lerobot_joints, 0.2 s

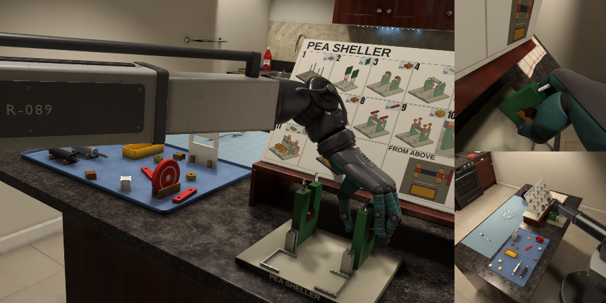R joints 12 88 164 -39 -75 65, 706 -257 73, -9 -9 -99, 29 -96 6, 35, tips 15 23 122, 21 74 123, 4 73 123, -13 84 120, -27 79 107. Torso joints 702. Base. Camera 88 -548 381, 67 69 -29, 73 -68 7
{"j1.pos": 12.4, "j2.pos": 88.3, "j3.pos": 164.0, "j4.pos": -38.9, "j5.pos": -75.0, "j6.pos": 64.7, "grip.pos": 38, "thumb_x.pos": 15.5, "thumb_y.pos": 23.1, "thumb_z.pos": 121.9, "index_x.pos": 20.5, "index_y.pos": 73.5, "index_z.pos": 123.2, "middle_x.pos": 4.2, "middle_y.pos": 73.2, "middle_z.pos": 122.9, "ring_x.pos": -12.8, "ring_y.pos": 84.2, "ring_z.pos": 119.6, "little_x.pos": -27.3, "little_y.pos": 78.6, "little_z.pos": 107.0, "t1.pos": 701.5, "forward.pos": 0.0, "left.pos": 0.0, "turn_left.pos": 0.0}

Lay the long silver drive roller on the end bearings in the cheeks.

{"j1.pos": 12.5, "j2.pos": 90.4, "j3.pos": 164.0, "j4.pos": -38.5, "j5.pos": -76.5, "j6.pos": 63.3, "grip.pos": 47, "thumb_x.pos": 15.5, "thumb_y.pos": 17.9, "thumb_z.pos": 121.6, "index_x.pos": 20.5, "index_y.pos": 77.0, "index_z.pos": 122.8, "middle_x.pos": 4.2, "middle_y.pos": 77.0, "middle_z.pos": 122.6, "ring_x.pos": -12.8, "ring_y.pos": 86.2, "ring_z.pos": 119.6, "little_x.pos": -27.1, "little_y.pos": 81.3, "little_z.pos": 106.8, "t1.pos": 701.5, "forward.pos": 0.0, "left.pos": 0.0, "turn_left.pos": 0.0}
